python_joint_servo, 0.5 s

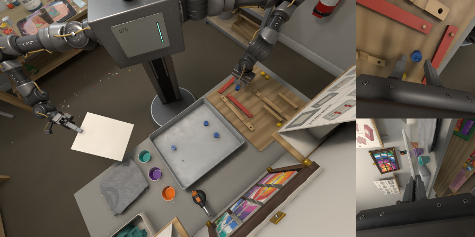R joints 49 101 -99 114 18 33 -33, 383 -450 200, 63 71 -31, -14 -29 -95, 3. L joints 93 80 -122 133 -67 -19 -97, 286 448 70, 0 0 -100, -83 -55 0, 40. Torso joints 773. Base. Camera 757 89 915, -39 -4 -92, 22 97 -14
right.servo_j([0.862, 1.759, -1.728, 1.991, 0.308, 0.581, -0.568])
right.gripper.move(0.003)
left.servo_j([1.618, 1.389, -2.127, 2.317, -1.171, -0.329, -1.699])
left.gripper.move(0.040)
torso.move(0.773)
base.move(0.000, 0.000, 0.000)

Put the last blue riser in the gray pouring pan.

right.servo_j([0.863, 1.758, -1.730, 1.990, 0.313, 0.583, -0.565])
right.gripper.move(0.000)
left.servo_j([1.584, 1.391, -2.136, 2.314, -1.145, -0.366, -1.690])
